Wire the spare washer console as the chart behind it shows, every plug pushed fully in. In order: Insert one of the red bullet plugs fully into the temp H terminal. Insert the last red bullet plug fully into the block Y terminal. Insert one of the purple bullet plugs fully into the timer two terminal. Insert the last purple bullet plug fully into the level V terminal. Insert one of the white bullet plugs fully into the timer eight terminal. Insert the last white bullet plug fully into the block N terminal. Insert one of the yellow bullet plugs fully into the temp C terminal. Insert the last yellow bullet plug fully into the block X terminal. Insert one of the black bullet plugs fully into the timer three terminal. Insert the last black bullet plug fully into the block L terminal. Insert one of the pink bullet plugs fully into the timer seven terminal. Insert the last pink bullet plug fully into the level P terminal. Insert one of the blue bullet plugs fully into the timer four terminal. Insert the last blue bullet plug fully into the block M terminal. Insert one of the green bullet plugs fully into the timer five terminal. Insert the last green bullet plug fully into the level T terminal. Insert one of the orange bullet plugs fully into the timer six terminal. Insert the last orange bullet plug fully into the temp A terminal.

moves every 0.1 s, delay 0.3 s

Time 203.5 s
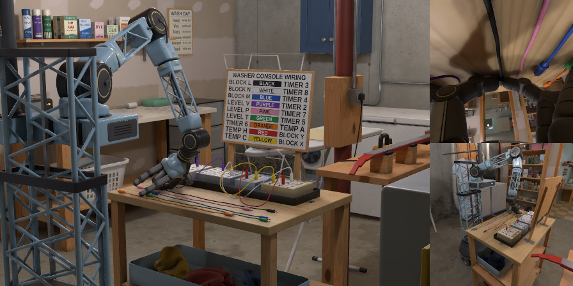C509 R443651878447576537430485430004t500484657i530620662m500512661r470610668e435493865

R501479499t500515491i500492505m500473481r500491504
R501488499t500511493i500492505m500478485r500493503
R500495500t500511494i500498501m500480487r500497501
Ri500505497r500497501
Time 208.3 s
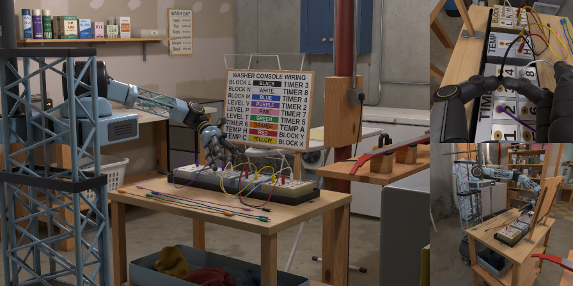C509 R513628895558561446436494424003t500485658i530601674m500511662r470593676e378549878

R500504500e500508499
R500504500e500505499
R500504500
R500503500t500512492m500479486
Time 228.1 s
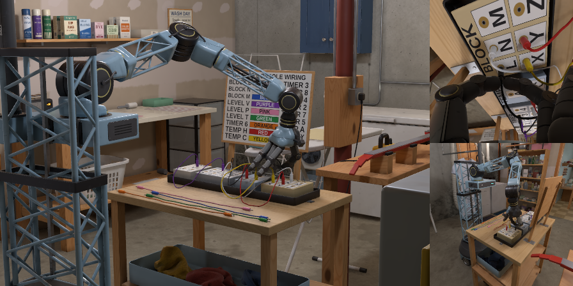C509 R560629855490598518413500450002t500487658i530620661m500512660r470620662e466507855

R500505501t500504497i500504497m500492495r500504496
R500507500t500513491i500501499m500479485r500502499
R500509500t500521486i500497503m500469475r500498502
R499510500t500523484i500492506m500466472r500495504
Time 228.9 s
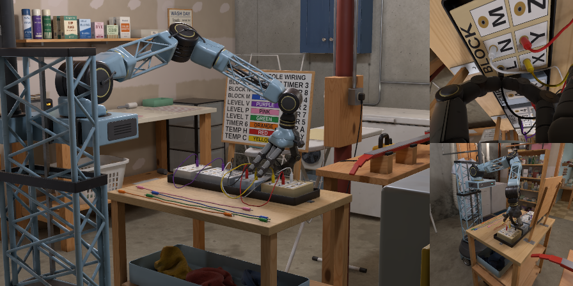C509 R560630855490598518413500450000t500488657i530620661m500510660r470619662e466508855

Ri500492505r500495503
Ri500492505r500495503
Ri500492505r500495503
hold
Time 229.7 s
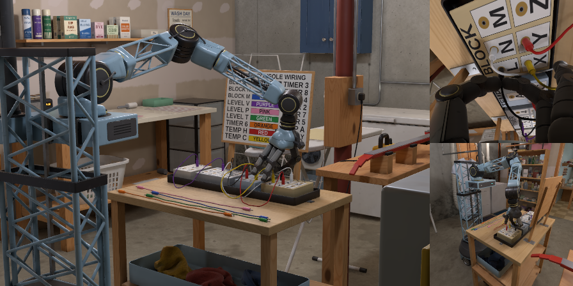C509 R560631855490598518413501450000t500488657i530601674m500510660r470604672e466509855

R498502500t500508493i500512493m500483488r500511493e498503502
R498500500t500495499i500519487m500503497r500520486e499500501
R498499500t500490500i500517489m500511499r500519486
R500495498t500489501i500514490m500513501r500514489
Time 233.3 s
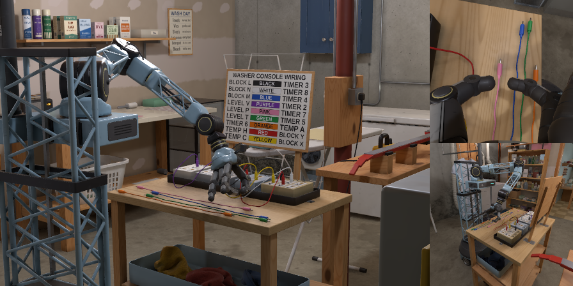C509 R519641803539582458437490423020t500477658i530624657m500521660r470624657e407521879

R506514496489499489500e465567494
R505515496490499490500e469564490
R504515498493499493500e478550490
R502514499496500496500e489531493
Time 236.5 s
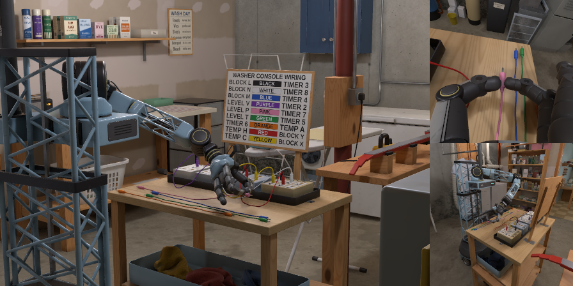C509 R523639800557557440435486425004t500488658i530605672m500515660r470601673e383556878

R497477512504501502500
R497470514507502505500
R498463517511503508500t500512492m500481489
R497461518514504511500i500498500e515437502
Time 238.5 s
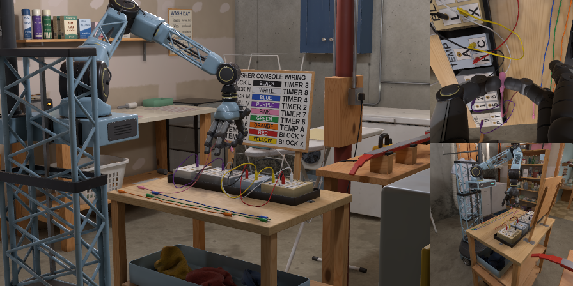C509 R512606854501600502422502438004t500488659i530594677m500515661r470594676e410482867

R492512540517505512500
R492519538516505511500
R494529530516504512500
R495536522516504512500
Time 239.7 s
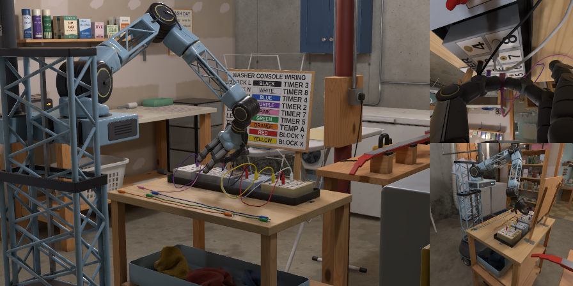C509 R506626884470580552413500450004t500488659i530594677m500515661r470594676e445489860

Rt500511492i500498501m500481489r500498501
R499503500i500501499r500503499
R499509501500500499500i500503498r500505498
R499512501e498510505
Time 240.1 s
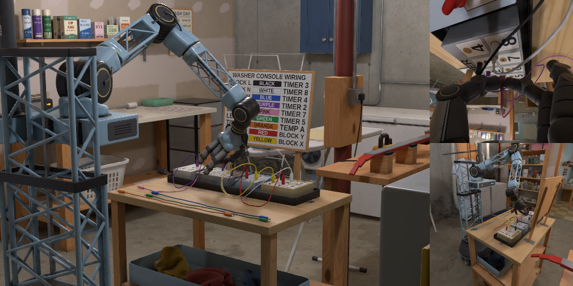C509 R506627883471580552413500450004t500488659i530590678m500515661r470588679e445490860

R500510500500500499500
R500507500i500502499r500502499
R500505499
R500504500
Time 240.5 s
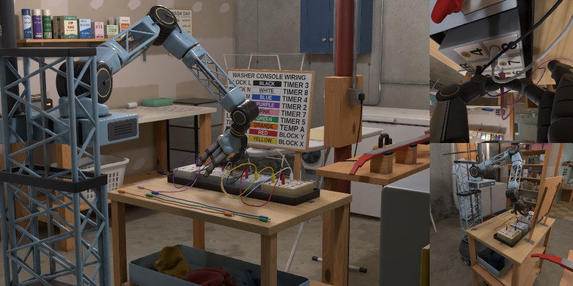C509 R506630884471581552413501450004t500488659i530592677m500515661r470592677e445492861

R500504500
R500503500
R500504500t500513492i500501500m500480488r500501500
R500504500t500515490m500476485
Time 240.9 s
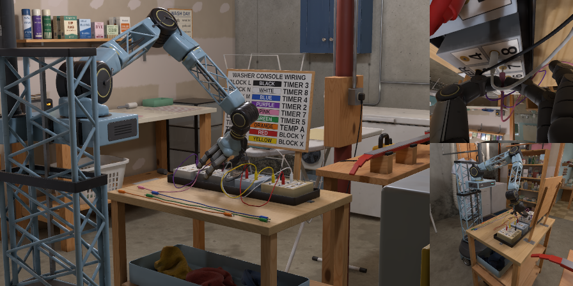C509 R506632884472581552413501450004t500488659i530593676m500515661r470593677e445494862

R500506500t500517488m500473482
R500506500t500519486m500470479
R500505500t500521485m500467476
R500505500t500523483m500465473
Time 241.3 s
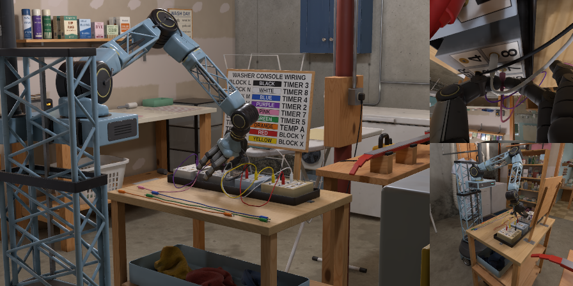C509 R506633884472581552413501450004t500488659i530595676m500515661r470595677e445495862

hold
hold
R499504500
hold
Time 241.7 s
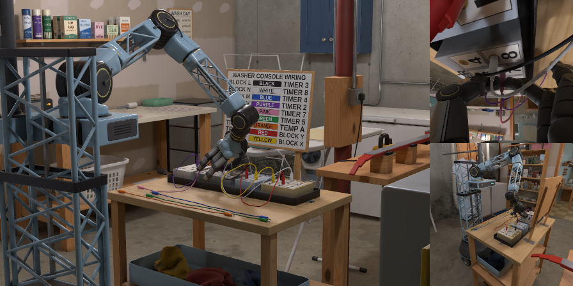C509 R506634884472581552413501450004t500488659i530595676m500515661r470594677e446495862

hold
Rt500517487i500507497m500471480r500507496
R499502500499500500500t500505494i500517491m500486491r500517491
R500501500494500497500t500495499i500527483m500500499r500522486
R500500501487500493500t500493499i500522485m500503499r500516490
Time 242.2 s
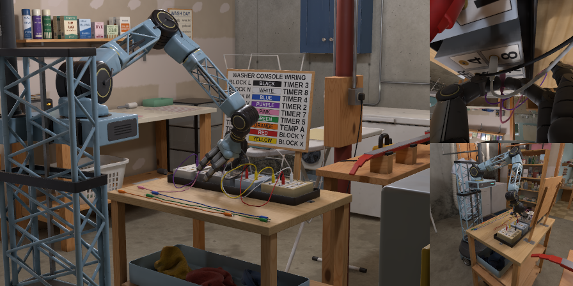C509 R506634884472581552413502450004t500488659i530595676m500515661r470595677e446495862

R498493502483500490500t500493500i500514489r500515488
R497487503482500490500t500494500i500506494r500510492
R496483504481500490500t500496500i500503497r500508494
R494485505482500490500t500501500m500499500
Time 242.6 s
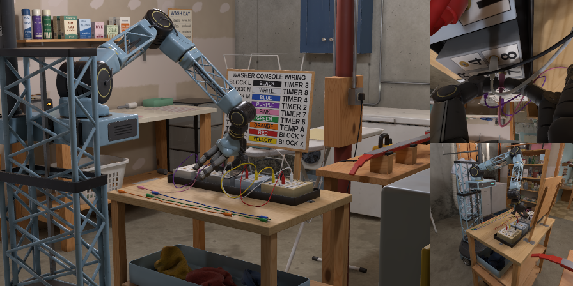C509 R506634883476587543413501450008t500483658i530620661m500515660r470615664e441495864

R495490505487500493500t500506500m500495500
R497497502
R501501500m500495500
Rt500504500m500495500
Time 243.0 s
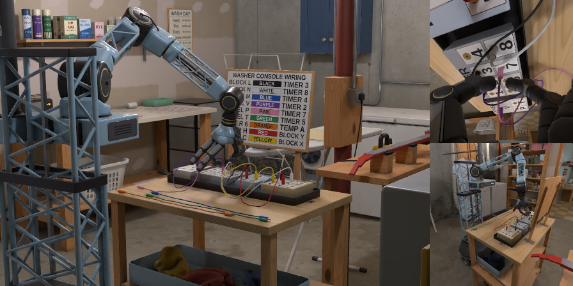C509 R504629884486596523413500450014t500479657i530624657m500517660r470625657e422493869

Rt500503500m500495500
R500501500t500503500m500495500
Rt500504500m500495500
R500503500t500504500m500495500
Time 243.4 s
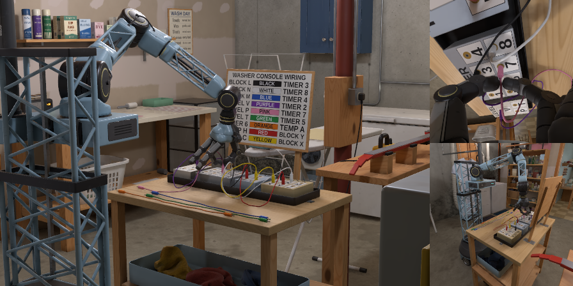C509 R504629884489598518413499450002t500486658i530625657m500511660r470625657e418494871

R500504500t500502498m500495497
R500507500t500511493i500495504m500481488r500497503
R500509500t500519487i500493506m500470477r500493506
R499510500t500522485i500493506m500466473r500492507
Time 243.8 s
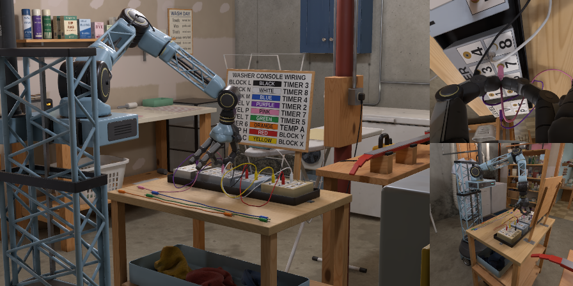C509 R504629885489598518413500450000t500487658i530625657m500509661r470625657e418494871

R499510499i500492506r500492506
R499511499500500500500i500492506r500492506
R499514499i500492506r500492506
R499516499i500492505r500492505e501512504
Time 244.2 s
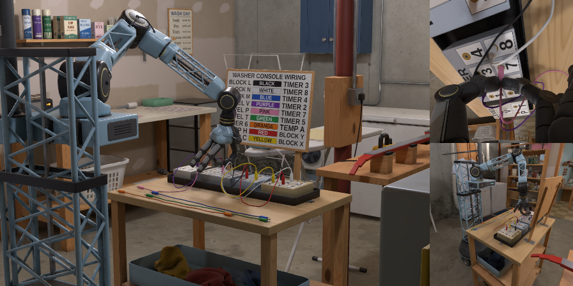C509 R504630885489598518413500450000t500487657i530618662m500509660r470619662e418495871

R499516499i500492505r500492505
Ri500492505
Ri500492505r500494504
Ri500492504r500494503
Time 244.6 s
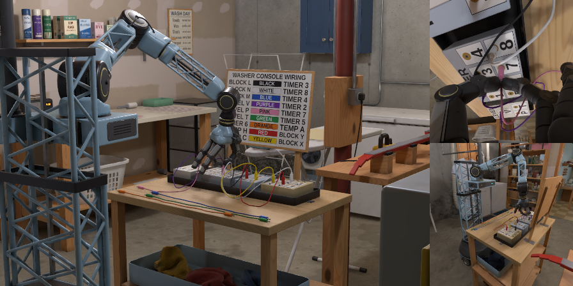C509 R504631885490598518413501450000t500487657i530608669m500510659r470609670e418495871

hold
R499514499i500496502r500498501
R499510499i500497501r500497501
R499506499t500520487i500499500m500468477r500499500
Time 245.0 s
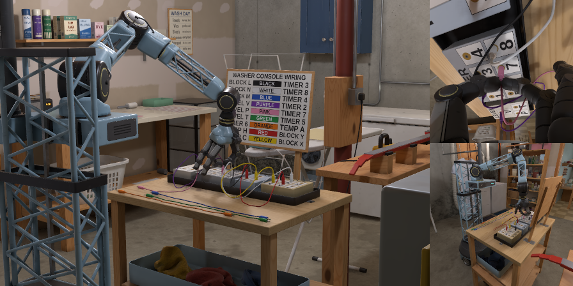C509 R504631885490598518413501450000t500487657i530599674m500510659r470601674e417496871

R499503499t500510493i500511494m500482488r500509495
R500501499t500496499i500523486m500502497r500519489
R500499499t500490500i500521487m500511500r500520487
R501496497t500489501i500516489m500514501
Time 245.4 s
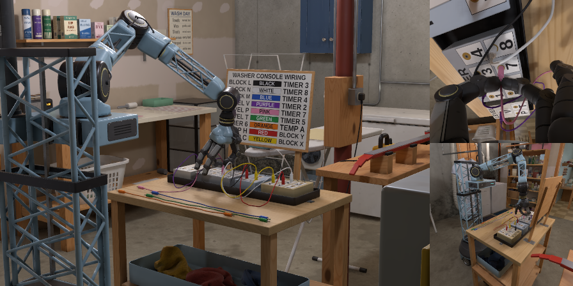C509 R504631885490598518413500450000t500487657i530596676m500509660r470598675e417495871

R504493493t500490502i500510492m500513502
R505487488t500495501i500507494m500505501r500505496
R504480483t500499500m500500501
R494472484t500501500m500498500r500505496
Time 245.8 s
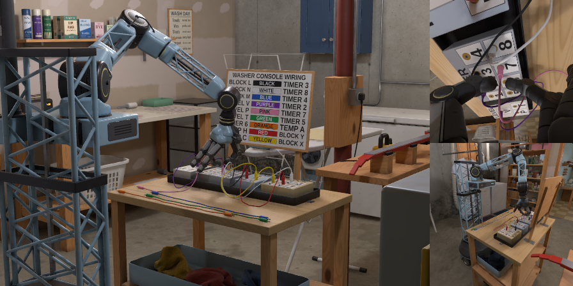C509 R504630884489598518413500450017t500479657i530619661m500519659r470617664e417495871

R477466490r500505495
R460467500r500504496e459469491
R449474506499498500500e451474492
R444484508498496501500r500503497e452479492
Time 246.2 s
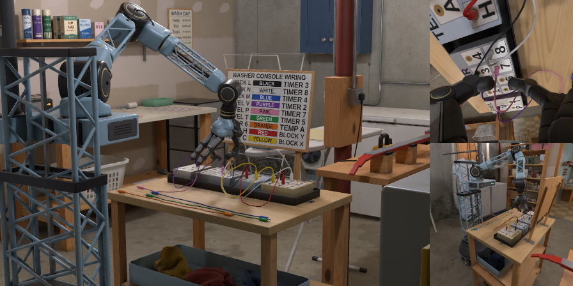C509 R504621878490598518413500450021t500476657i530624657m500521660r470621660e417488869

R443492509498494501500e454484492
R442499509498494501500e457488492
R441504509498493501500r500503497e458492493
R442505509498493502500e460495493
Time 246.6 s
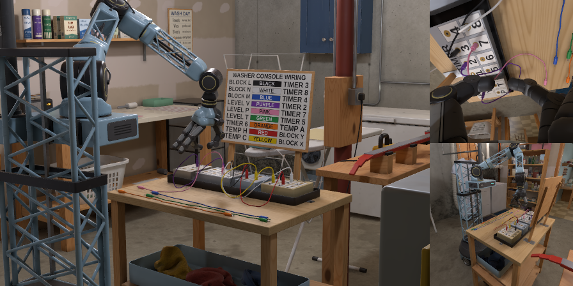C509 R484611880489598517415499447020t500477658i530625657m500521660r470620661e400477865

R443506508498493502500r500503497
R443507509498494502500r500506495
R442508509498494501500
R443511509498493501500
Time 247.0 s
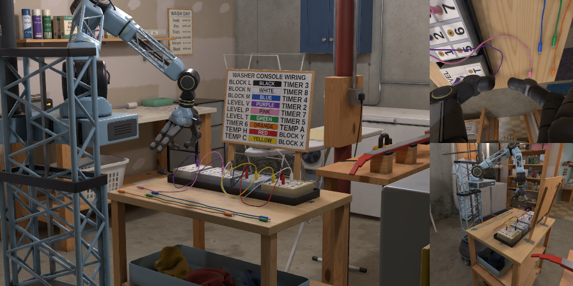C509 R461613884486598514420497440020t500477658i530625657m500521660r470618663e382473862

R445517508498493501500e466505493
R449523507498493502500e470511498
R456528507499494502500
R464529506499494501500
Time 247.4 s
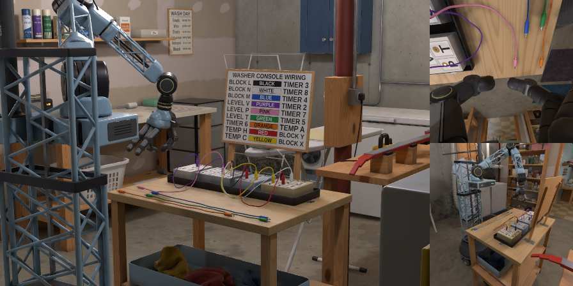C509 R437616887484598510426495433020t500477658i530625657m500521660r470624658e367471858

R473527504499495501500
R481521503499496501500
R489515501
R494508501
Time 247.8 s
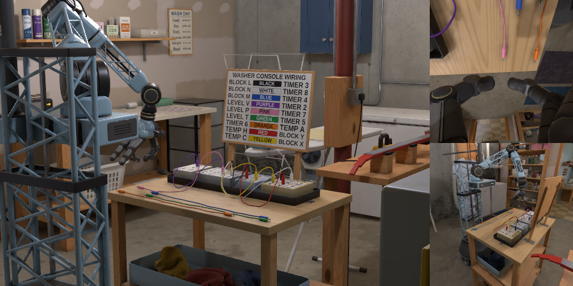C509 R421627890482598506432492427020t500477658i530625657m500521660r470624657e357476858

hold
hold
hold
hold
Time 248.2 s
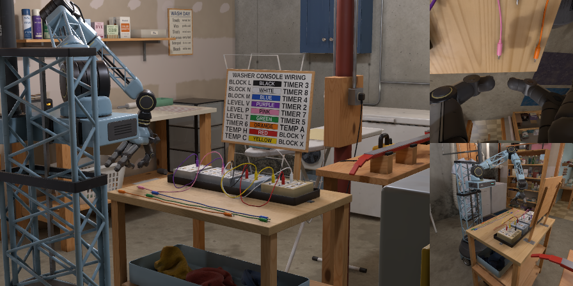C509 R416633890481598505434491425020t500477658i530625657m500521660r470624657e355480859

R500500500
R500500499
R501500499
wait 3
R503505497503501503500
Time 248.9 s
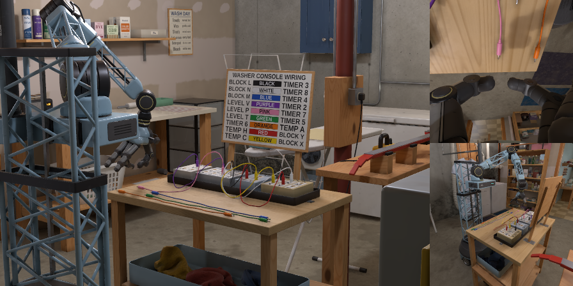C509 R416633890481598505434491425020t500477658i530625657m500521660r470624657e355480859

R506512494505502507500e524505511
R510517492508503511500e539508517
R510517492510503513500e548511519
R509517492511503515500
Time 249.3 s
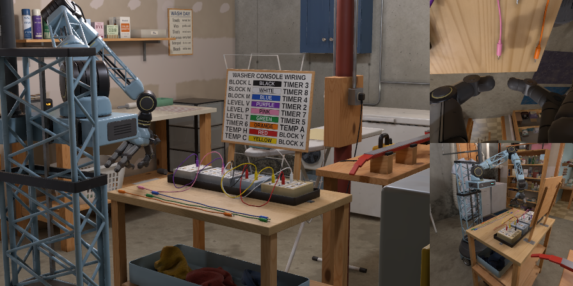C509 R417634890479598507433491426020t500477658i530625657m500521660r470624657e356480860

R509517492511503515500
R509518493511504515500
R507518493511504515500
R506518494510503513500
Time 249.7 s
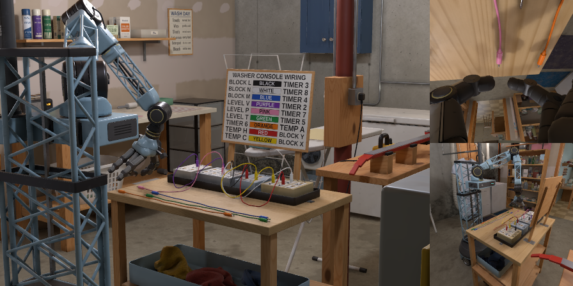C509 R420641887463591521432489427020t500477658i530625657m500521660r470624657e373484867

R505518495508502510500
R503516497504502506500e522524508
R501513499t500502500m500498500
R500510500t500505500m500495500
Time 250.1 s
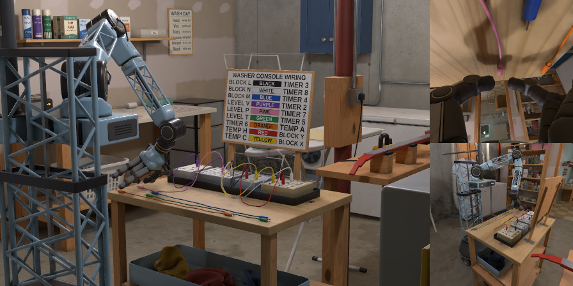C509 R422647885449579535431487429020t500477658i530625657m500521660r470624657e394494873

R500507500m500495500
Rm500495500
Rt500503501m500495500
Rm500495500
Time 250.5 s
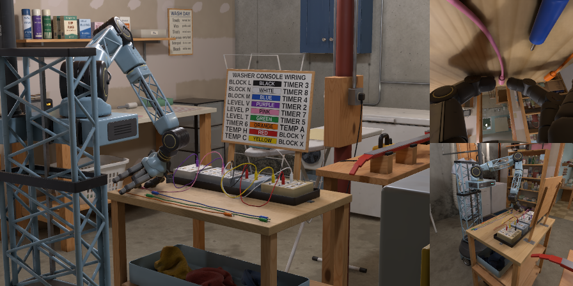C509 R423652885447576538431486429015t500479657i530625657m500518660r470624657e400501875

Rt500502501m500501500
R499504498t500503501m500502500
Rt500503501
Rt500503501
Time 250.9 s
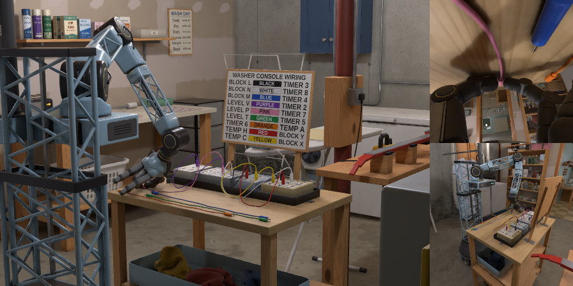C509 R423652885447576538431487429007t500483657i530625657m500513660r470624657e400501875

Rt500503501
hold
Rt500501499i500499501m500493496
R498502498t500509495i500495504m500479488r500497503
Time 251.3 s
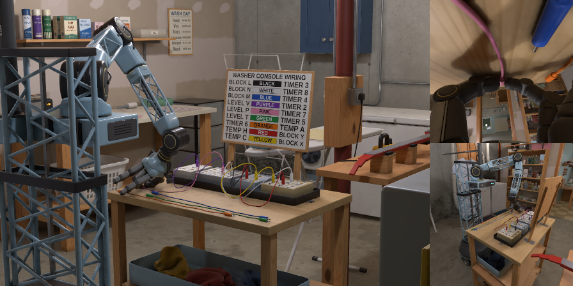C509 R423652885447576538431487429006t500486656i530625657m500515660r470624657e400501875

R498500498t500516489i500493506m500469477r500493506
R499494498t500519487i500492506m500467475r500491508
R500488498t500520486i500492506m500466474r500492507
R502479498t500518488i500492506m500470478r500492506
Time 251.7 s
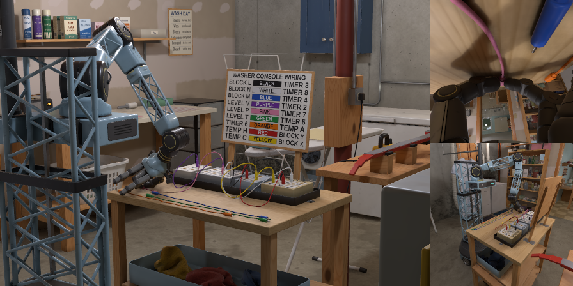C509 R423652885447576538431487429005t500486656i530622659m500514660r470623659e400501875

R502474499t500515491i500492505m500474483r500490507
R501474499t500512493i500492505m500479487r500492505
R501479499t500509495i500492505m500483490r500492505
R501487499i500492505
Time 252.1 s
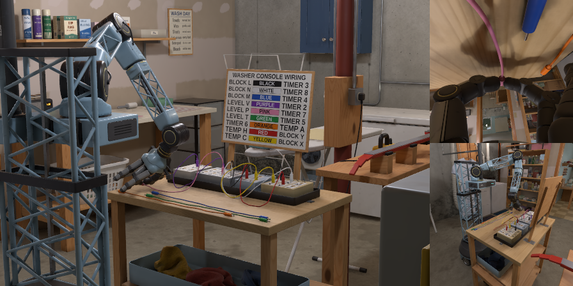C509 R423646884447576537430486430004t500486657i530613666m500514660r470613667e400497874

Rt500510494i500492504r500495503e497498499
Ri500492504
Ri500493504r500498501
hold
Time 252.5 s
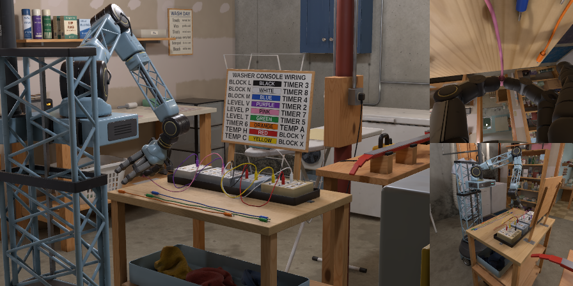C509 R424639884447576537430486430004t500486657i530605671m500513661r470605672e399489871

R501497501
R503491502
R505482504499499498500i500499500r500499500
R507475505496499495500
